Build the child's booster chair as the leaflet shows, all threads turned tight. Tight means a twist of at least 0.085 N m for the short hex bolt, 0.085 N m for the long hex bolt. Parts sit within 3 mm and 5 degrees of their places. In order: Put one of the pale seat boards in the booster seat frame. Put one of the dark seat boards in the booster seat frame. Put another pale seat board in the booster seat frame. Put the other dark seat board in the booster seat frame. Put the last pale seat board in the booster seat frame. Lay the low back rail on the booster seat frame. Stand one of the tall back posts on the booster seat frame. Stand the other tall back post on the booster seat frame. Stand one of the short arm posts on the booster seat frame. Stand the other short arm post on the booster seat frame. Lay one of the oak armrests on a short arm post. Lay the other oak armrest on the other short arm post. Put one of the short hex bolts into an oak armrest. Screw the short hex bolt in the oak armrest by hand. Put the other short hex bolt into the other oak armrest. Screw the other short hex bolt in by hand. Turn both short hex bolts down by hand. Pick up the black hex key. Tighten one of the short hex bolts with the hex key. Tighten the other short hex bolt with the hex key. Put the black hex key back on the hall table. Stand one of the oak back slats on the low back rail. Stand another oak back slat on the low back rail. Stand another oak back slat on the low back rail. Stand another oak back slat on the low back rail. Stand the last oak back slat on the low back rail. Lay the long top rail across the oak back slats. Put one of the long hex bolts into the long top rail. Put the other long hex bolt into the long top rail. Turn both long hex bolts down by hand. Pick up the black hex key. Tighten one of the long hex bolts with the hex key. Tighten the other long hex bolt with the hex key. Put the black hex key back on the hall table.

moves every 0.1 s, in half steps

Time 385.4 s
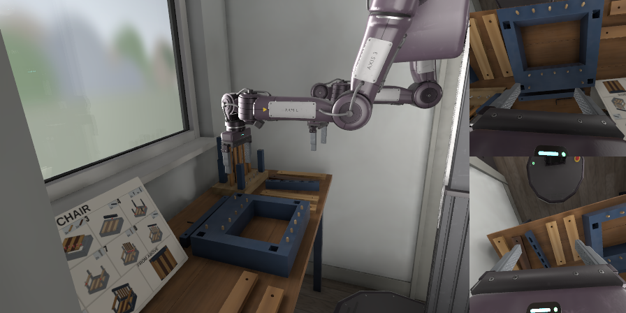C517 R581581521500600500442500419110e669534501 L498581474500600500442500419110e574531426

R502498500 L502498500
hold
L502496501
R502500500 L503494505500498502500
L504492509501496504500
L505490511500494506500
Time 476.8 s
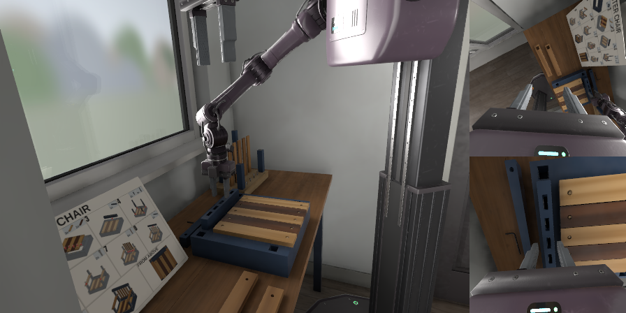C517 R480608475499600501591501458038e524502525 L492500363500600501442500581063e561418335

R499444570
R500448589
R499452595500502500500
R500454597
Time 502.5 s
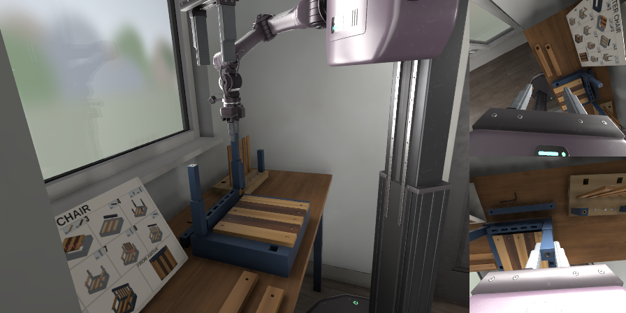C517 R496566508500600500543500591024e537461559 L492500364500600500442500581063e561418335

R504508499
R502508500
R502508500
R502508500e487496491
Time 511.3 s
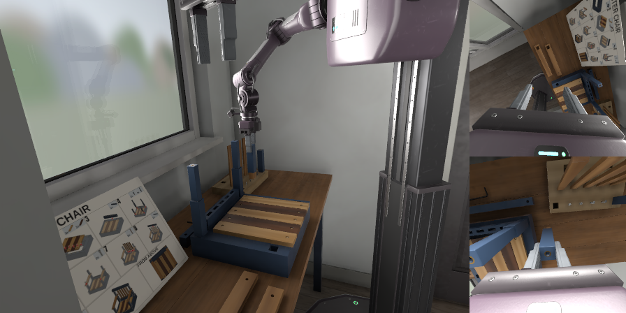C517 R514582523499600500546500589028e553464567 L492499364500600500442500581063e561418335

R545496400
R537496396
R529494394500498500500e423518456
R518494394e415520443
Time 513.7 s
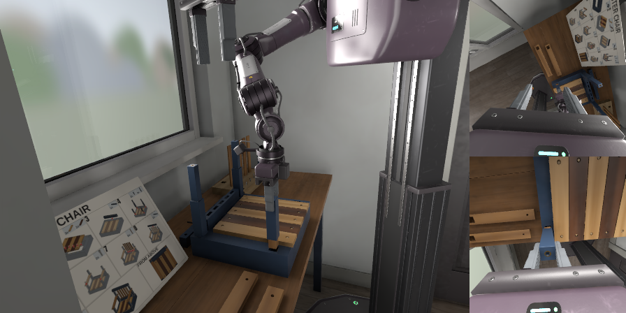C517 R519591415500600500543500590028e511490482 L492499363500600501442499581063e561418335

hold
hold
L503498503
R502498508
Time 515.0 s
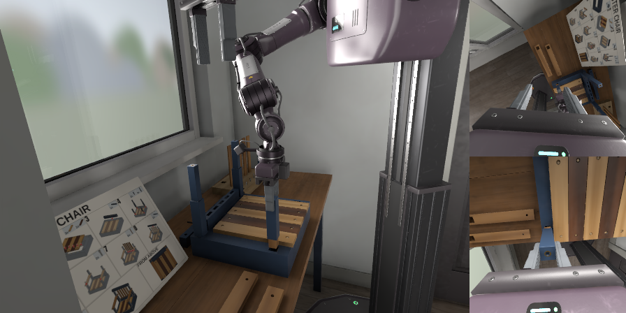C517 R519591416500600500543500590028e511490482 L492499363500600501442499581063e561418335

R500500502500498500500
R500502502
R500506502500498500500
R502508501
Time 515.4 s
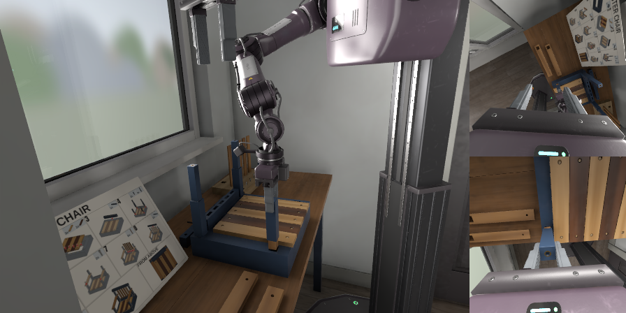C517 R518592415500600500541500591028e512490482 L492499363500600501442499581063e561418335

R503508503
R501508504
R501508504
R502506501
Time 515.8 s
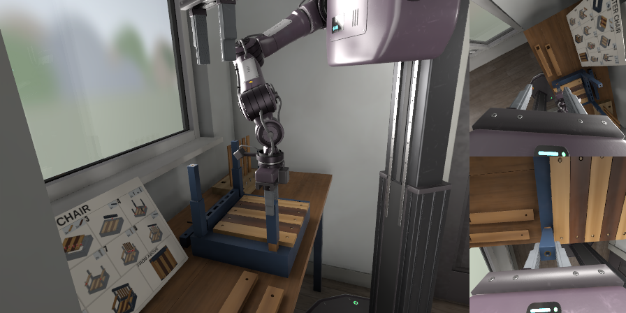C517 R519595416500600500541500591028e512491481 L492499363500600501442499581063e561418335

R502506501
R500508502
R501508504
R501508504
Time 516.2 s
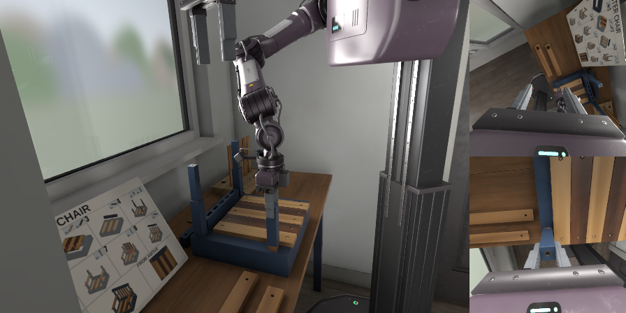C517 R519597416500600500541500591028e513492481 L492499363500600501442499581063e561418335

R501508504
R502508501
R502508501
R502508501
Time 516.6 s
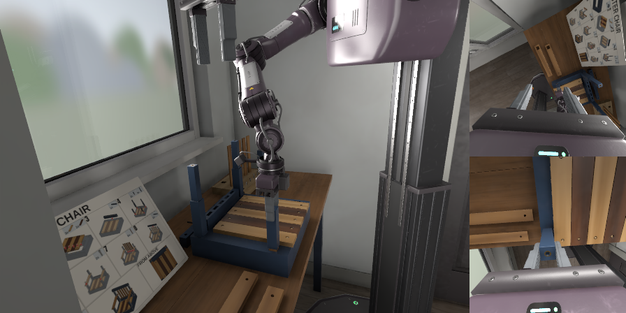C517 R519599416500600500541500591028e513493480 L492499363500600501442499581063e561418335

R500508502
R500506502
R502504501
R502502501
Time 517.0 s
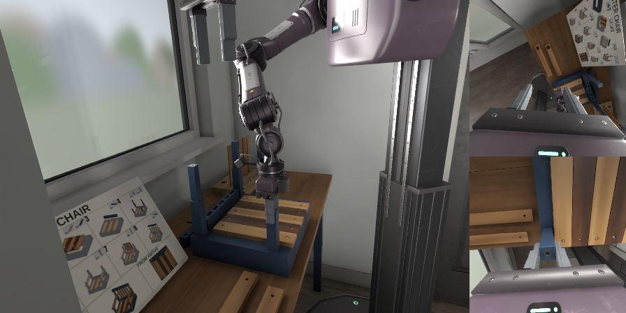C517 R519600416500600500541500591028e514494480 L492499363500600501442499581063e561418335

hold
hold
R501500504498498500512
hold
R500500502500500500500
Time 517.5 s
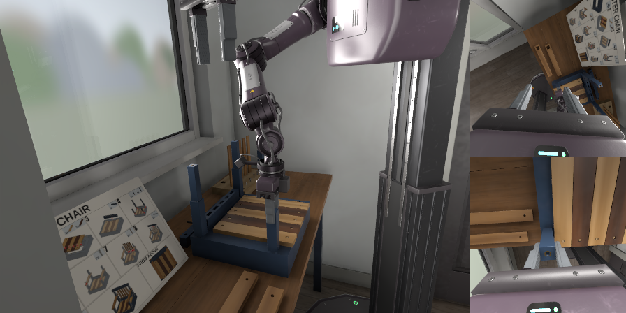C517 R519600416500600500540500591028e514494480 L492499363500600501442499581063e561418335

hold
hold
hold
R503490503
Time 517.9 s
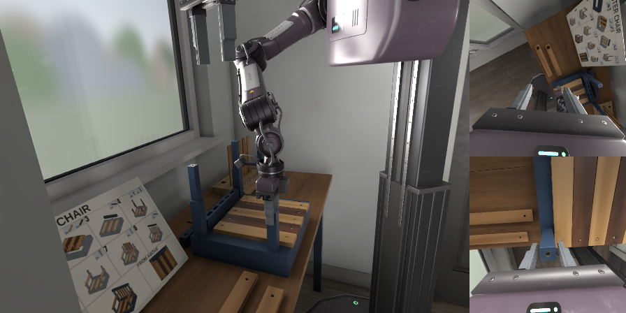C517 R518601415500600500541500591040e514494480 L492499363500600501442499581063e561418335

R503472503
R501456504e487476505
R500450502e485472506
R499452519e483474521
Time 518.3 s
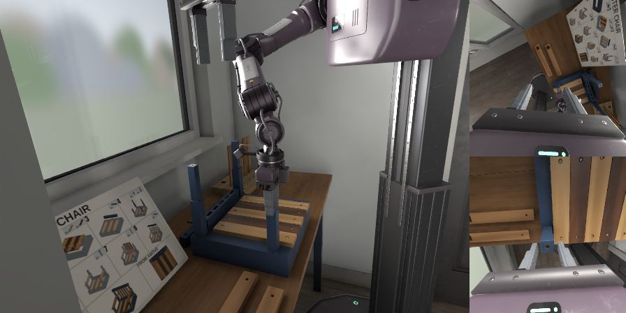C517 R518592416500600500541500591040e511490482 L492499363500600501442499581063e561418335

R494462549
R488474575
R486492590
R490510581
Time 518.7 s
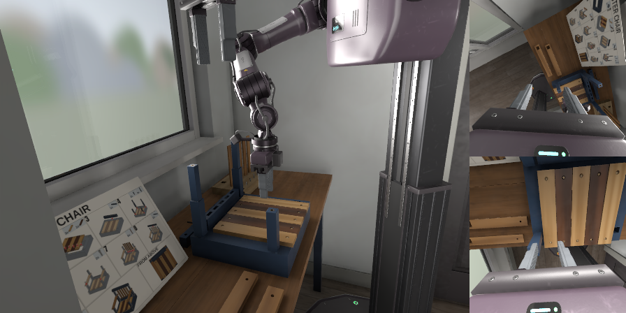C517 R516587430500600500541500591040e508485496 L492499363500600501442499581063e561418335

R496526549
R499528521
hold
R500502500
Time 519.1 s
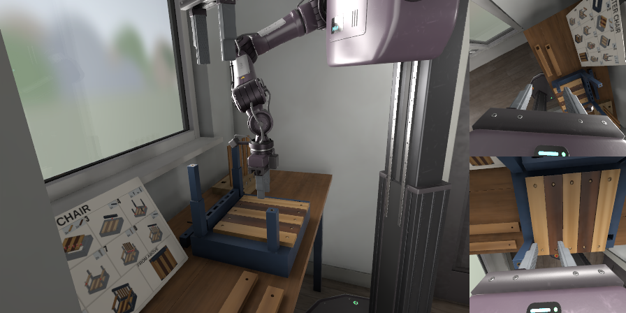C517 R515592437500600500541500591040e509487502 L492499363500600501442499581063e561418335

hold
hold
B500499497
B499497487
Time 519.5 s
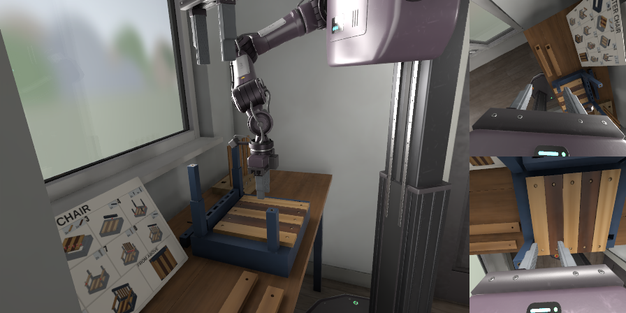C517 R515592437500600500541500591040e509487502 L492499364500600501442499581063e561418335

B498494472
B497491458
B496489446
B495487437
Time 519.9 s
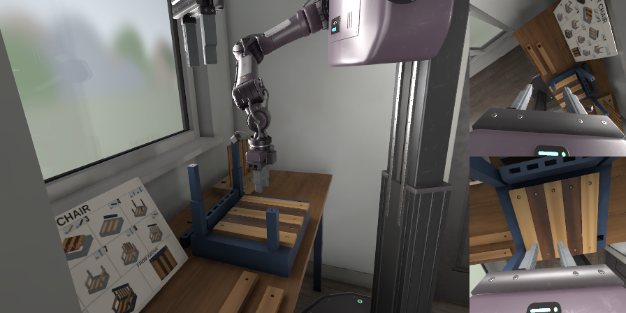C517 R515592451500600500552500586040e517487517 L484499381500600501452499588063e549418345

B495486432
B495485431
B495486433
B495487439
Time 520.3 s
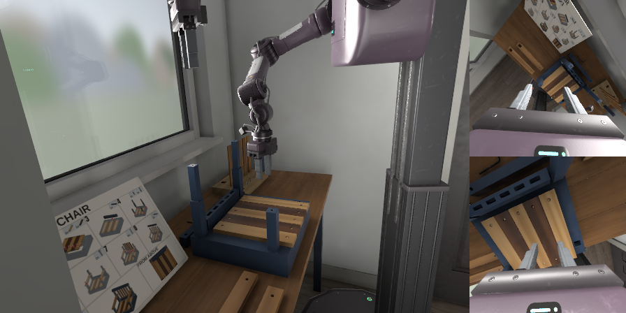C517 R520592477500600500568500573040e536487541 L475499416500600500472500596063e531418366

B496489448
B497492460
B498495474
B499498489
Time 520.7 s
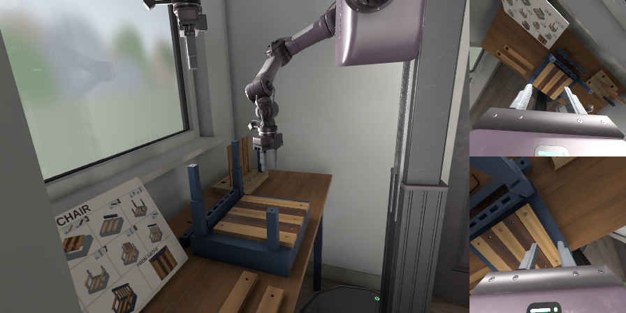C517 R527592492500600500577500563040e550487553 L473499437500600500484500599063e522418380

hold
hold
hold
hold
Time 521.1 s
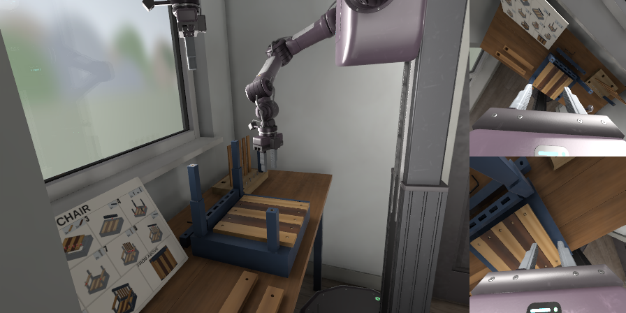C517 R526592491500600500577500563040e550487553 L473500436500600501484499599063e522418380

hold
R504496526500498500503
R504496548500494500500
R502496572500492500500
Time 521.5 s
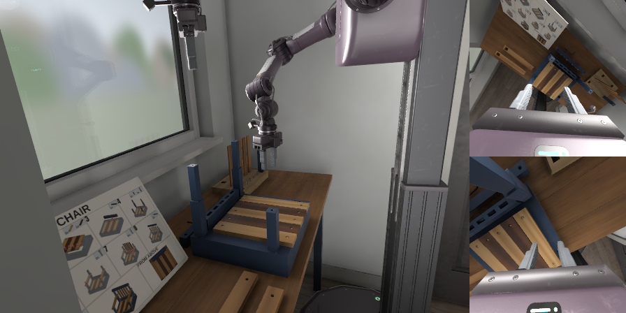C517 R526591497500600500576500565040e552485557 L473499437500600501485499599063e522418380

R502496590500490500500
R503496600498490500500
R504496604498490500500
R504496604500490500500e542468551
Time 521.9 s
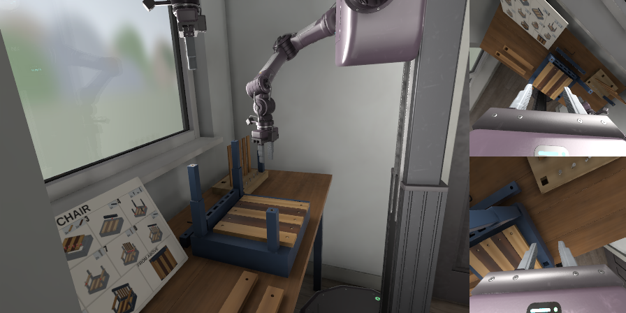C517 R527591518500600500571500570043e561480570 L473499437500600501484499599063e522418380

R503494602500488500500
R503494600500488500500
R503496600502490500500
R503494602502490500500
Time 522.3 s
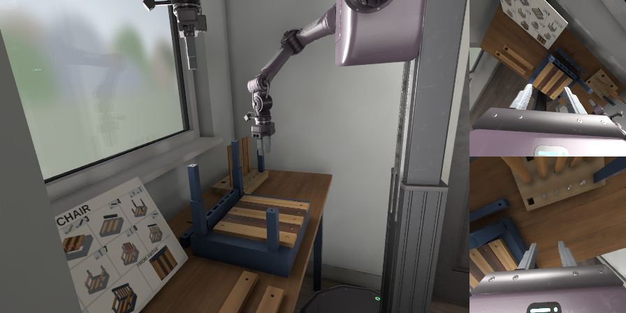C517 R527590541500600500565500576043e571474580 L473499437500600501484499599063e522418380

R503494602500490500500
R503496602500488500500e530482519
R503496600500488502500e527482516
R501494601500490502500e519488512
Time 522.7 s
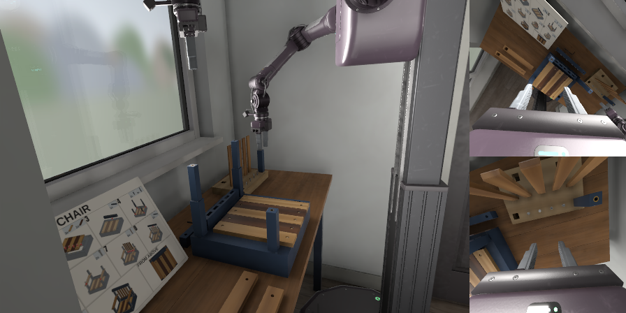C517 R528589564500600500558500582043e580470585 L473499437500600501484500599063e522418380

R501494601500490500500e521498509
R503494600500488500500e520506507
R504496598500490500500
R502506590502490500500
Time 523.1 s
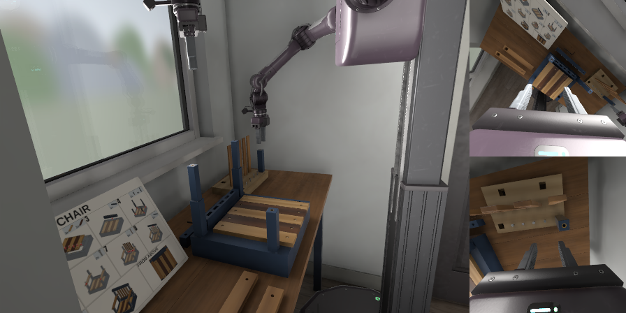C517 R528588584500600499552501586043e585469587 L473499437500600501484500599063e522418380

R503516576502492500500
R501528543
R502534514500498500500
R502522500
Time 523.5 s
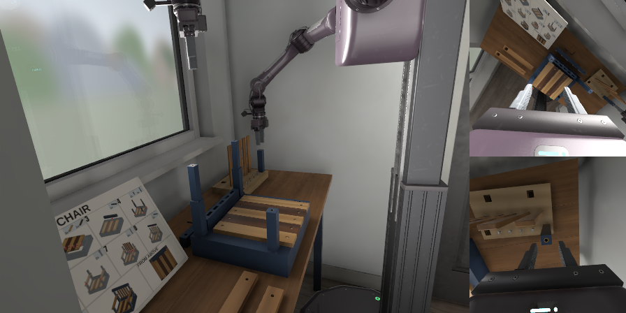C517 R528594598500600499547500588043e582473585 L473499437500600500484500599063e522418380

hold
hold
hold
hold
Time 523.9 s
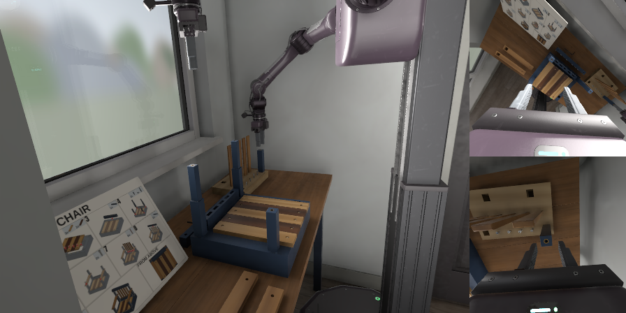C517 R528595598500600499547500588043e582474585 L473499437500600500484500599063e522418380

hold
R499496496
R499496494
R500496494
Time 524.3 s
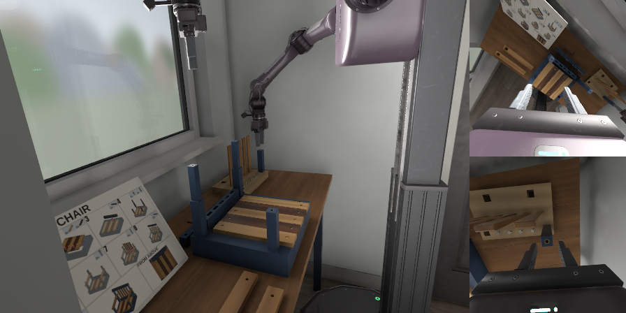C517 R528595597500600499547500588043e581473585 L473499437500600500484500599063e522418380

hold
hold
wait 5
R501500498
R501512498
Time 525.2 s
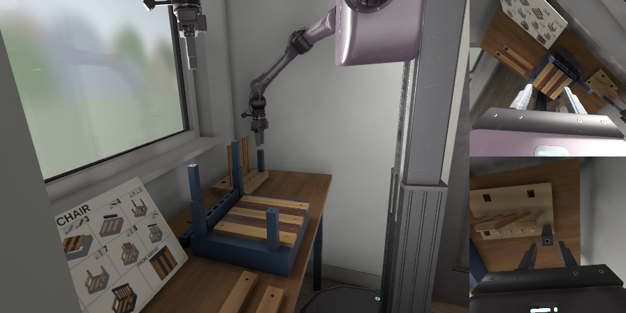C517 R528595597500600499547500588043e581474585 L473499437500600500484500599063e522418380

R501524496502500501500
R503530495
R501530498
R501528498
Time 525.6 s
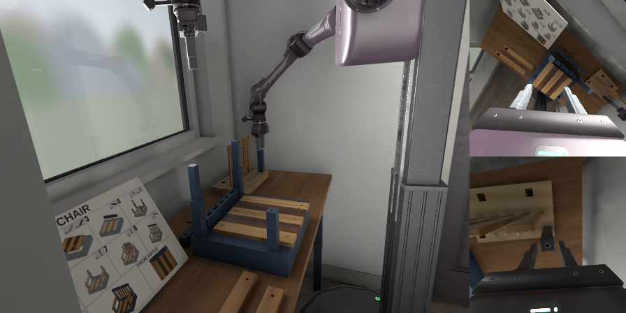C517 R528602597500600500547500588043e579478583 L473499437500600500484500599063e522418380

R501526498
R501526498
R503524497
R503512497
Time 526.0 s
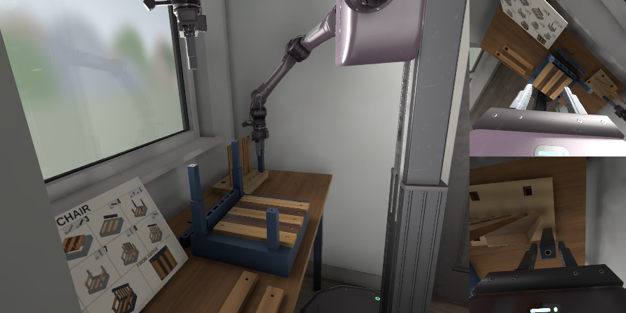C517 R528608597500600500547500588043e577482580 L473499437500600500485500599063e522418380

hold
hold
R502496500
R502496500500500500460
R501498498500500500460
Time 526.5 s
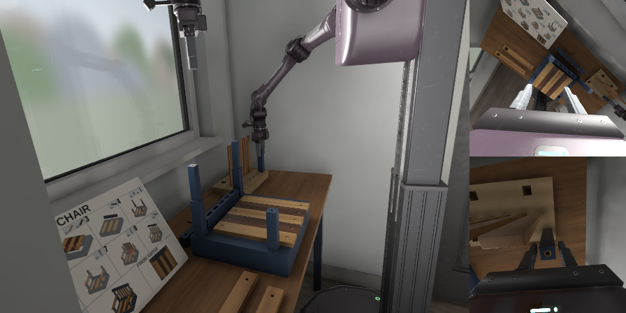C517 R528608597500600500547500588043e577482580 L473499437500600500484500599063e522418380

R501498498500500500460
R501498498500500500461
hold
hold
R503494497
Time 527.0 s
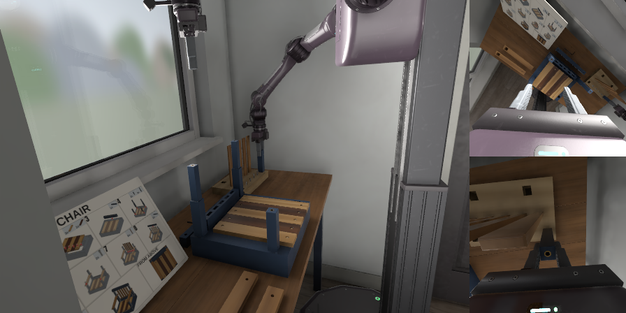C517 R528609597500600500547500588028e577483580 L473499437500600500484500599063e522418380

R501480498
R502466500
R502458500
R503454497
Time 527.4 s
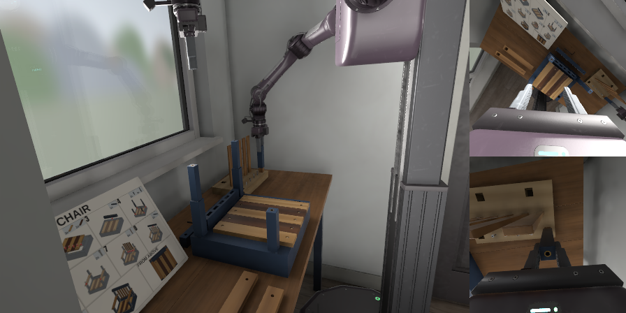C517 R528601597500600500547500588028e579478583 L473499437500600500485500599063e522418380

R505450488500504500500
R506450476500510500500
R511462448500520500500e513476511
R517478419500530500500
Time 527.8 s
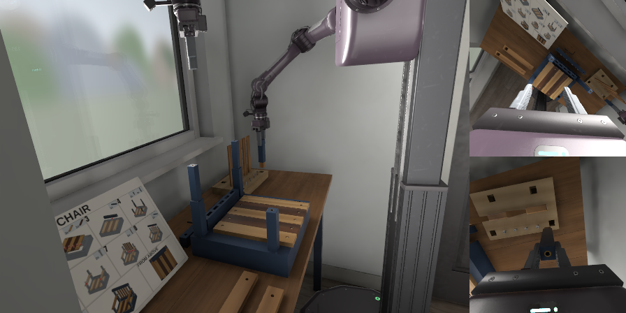C517 R529593589500600500557500582028e584472586 L473499437500600500484500599063e522418380

R521488406500534500500
R521490404500534500500
R521490406500536498500
R519490406500536500500
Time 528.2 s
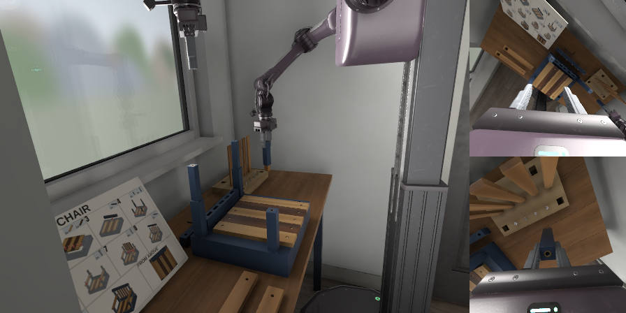C517 R534591568500600501577499564028e587472587 L473499437500600500484500599063e522418380

R521492406500534500500
R521490406498536500500
R521490406498536500500e474514486
R519490406500536500500
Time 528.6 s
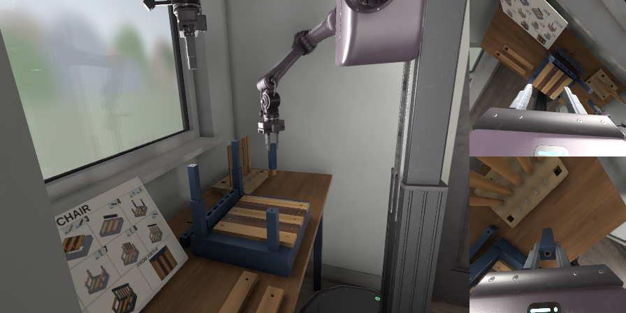C517 R538589547500600501591500541028e585475586 L473499437500600500484500599063e522418380

R519490406500536498500
R521490406500536498500
R521490406500536500500
R521490406500536500500
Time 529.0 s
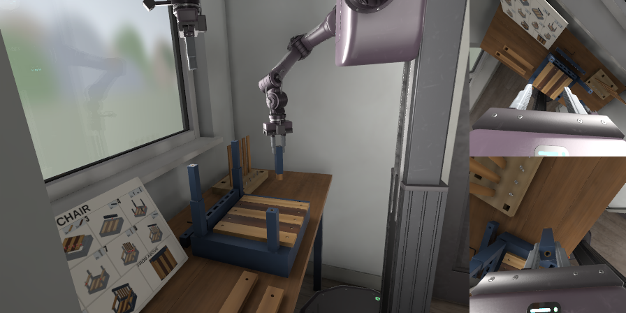C517 R542587526500600501599500514028e578480582 L473499437500600500484500599063e522418380

R520490408500536500500e451526463
R520492408500534500500
R521492406500536500500
R521490406500536500500
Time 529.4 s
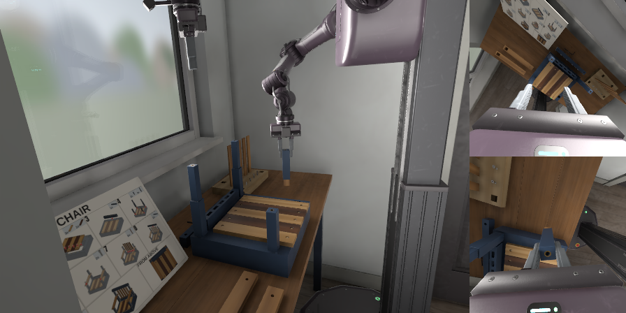C517 R545586508500600501600500490028e568487572 L473499437500600500485500599063e522418380

R520490408500536500500
R520492410500536500500e448522433
R520504418500532500500e450512432
R516516432500526500500e466518440
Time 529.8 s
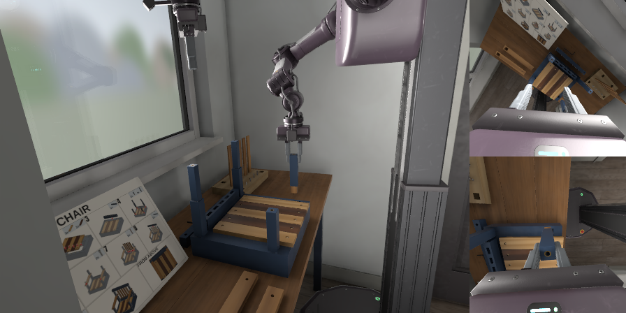C517 R549585488500600501594500465028e557493558 L473499437500600501484499599063e522418380

R510530460498516500500e489522464
R505536488498506500500
R503522503
R503506505
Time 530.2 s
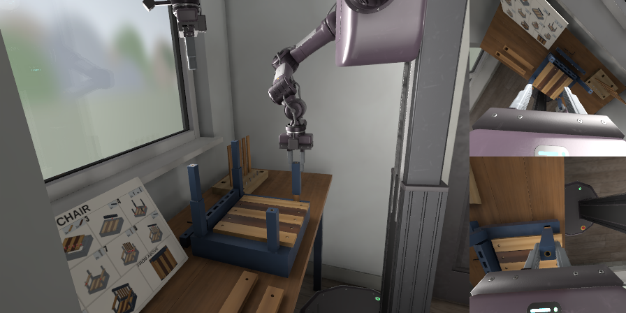C517 R550591483501600500591499458028e556497553 L473499437500600501484499599063e522418380

hold
hold
hold
hold
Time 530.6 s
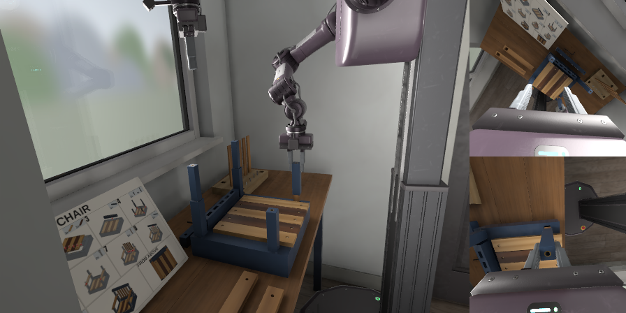C517 R550591483501600500591499458028e556497553 L473499437500600501485499599063e522418380

hold
R503498503
hold
hold
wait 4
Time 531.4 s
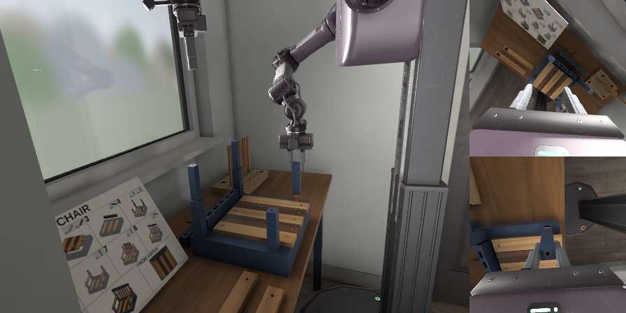C517 R550591483501600500591499458028e556497553 L473499437500600501484499599063e522418380

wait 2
R502500501
R502502501
R503506503502500501500
R503508503
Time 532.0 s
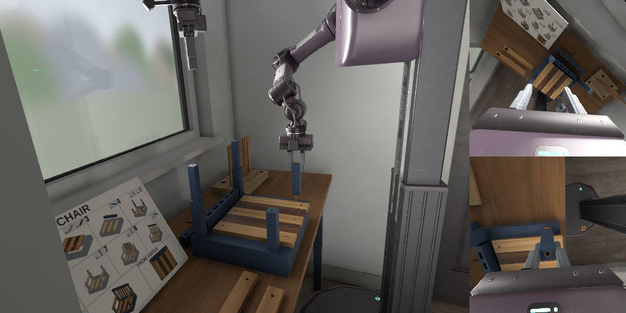C517 R550592484500600501591500458028e556497553 L473499437500600501484499599063e522418380

R502508501
R502508500
R502508500
R502508501
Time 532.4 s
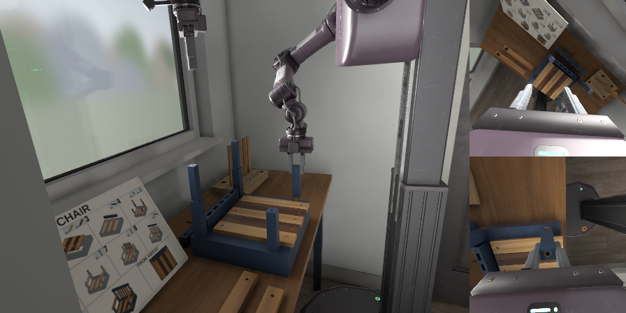C517 R550594484500600501591500458028e556498552 L473499437500600501484499599063e522418380

R502508501
R502508501
R502508501
R502508501
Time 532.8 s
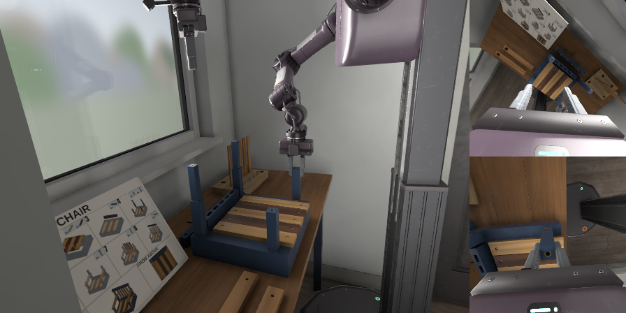C517 R550597484500600501591500458028e557499552 L473499437500600501484499599063e522418380

R502508501
R502510501
R502510501
R502508501
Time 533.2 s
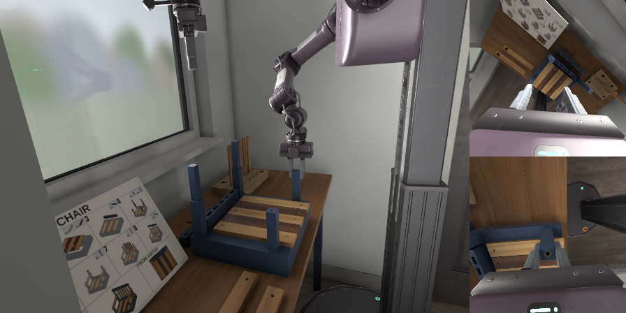C517 R550599484500600501591500458028e557500552 L473499437500600501484499599063e522418380

R502508501
R502508501
R502506501
R502504501
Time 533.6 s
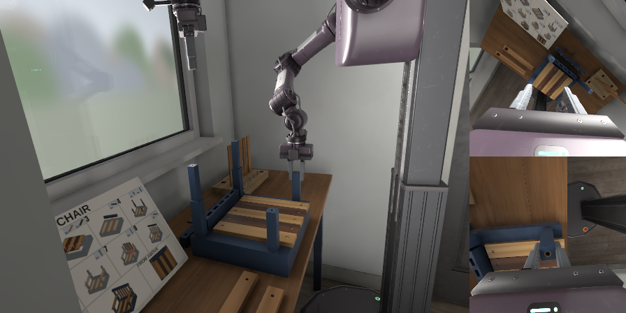C517 R550600484500600501591500458028e557501551 L473499437500600501484499599063e522418380

hold
hold
R502498501
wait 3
R502500501500500500512 L504498501500500500493
hold
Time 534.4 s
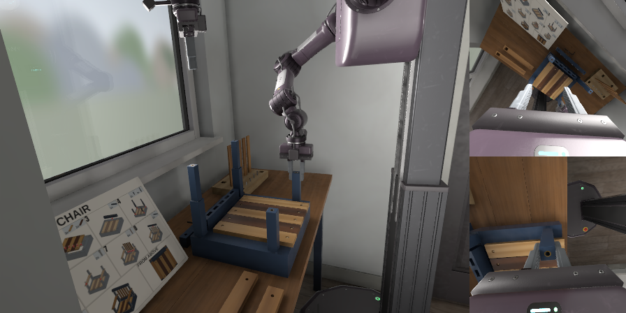C517 R550600484500600501591500458028e558501551 L473499437500600501485499599063e522418380

hold
hold
hold
R502498500
